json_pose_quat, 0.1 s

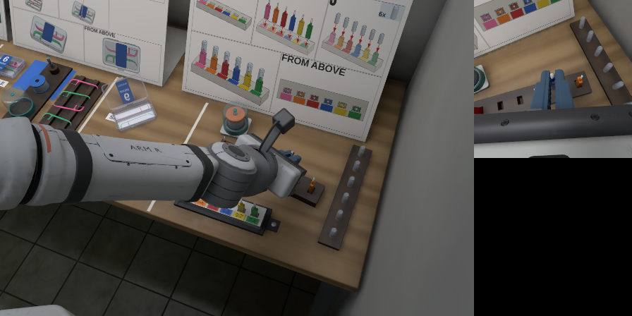R 331 -539 103, 49 -53 -69, -73 -68 0, 5. Base. Camera -64 -426 741, 54 -2 -84, -10 -99 -3
{"arm": {"position": [0.331, -0.539, 0.103], "rotation": [0.158, 0.842, -0.368, 0.361], "gripper": 0.005}, "base": [0.000, 0.000, 0.000]}

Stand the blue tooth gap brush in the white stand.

{"arm": {"position": [0.330, -0.518, 0.109], "rotation": [0.179, 0.804, -0.444, 0.352], "gripper": 0.000}}
